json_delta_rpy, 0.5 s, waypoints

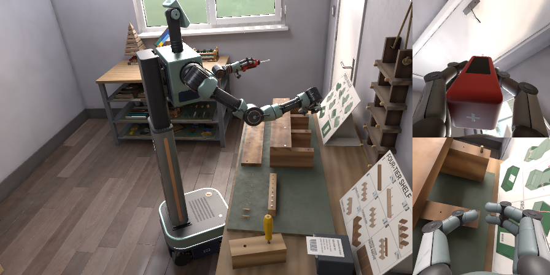R 687 -238 931, 35 60 -72, 93 -32 18, 11, tips 0 -13 127, 12 14 131, -12 14 131. L 585 273 1088, 100 -2 2, 3 65 -76, 35, tips 0 25 144, 12 -28 147, -12 -27 147. Base. Camera -309 -1622 1784, 23 83 -51, 94 -32 -10

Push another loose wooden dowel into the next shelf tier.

{"right": {"position": {"x": 1.4, "y": -3.0, "z": -6.0}, "rotation": {"roll": 0.0, "pitch": -0.4, "yaw": 0.1}, "grip": 0.19, "thumb": {"thumb_x": 0.0, "thumb_y": -10.6, "thumb_z": 7.7}, "index": {"index_x": 0.0, "index_y": 3.0, "index_z": 0.0}, "middle": {"middle_x": 0.0, "middle_y": 3.0, "middle_z": 0.0}}, "left": {"position": {"x": 3.4, "y": -2.0, "z": -0.4}, "rotation": {"roll": 0.2, "pitch": 0.3, "yaw": 0.0}, "grip": 0.16, "thumb": {"thumb_x": 0.0, "thumb_y": -34.7, "thumb_z": -17.9}, "index": {"index_x": 0.0, "index_y": 28.2, "index_z": -9.3}, "middle": {"middle_x": 0.0, "middle_y": 26.3, "middle_z": -8.3}}, "base": {"forward": 0.1, "left": -0.1, "turn_left": 0.0}}
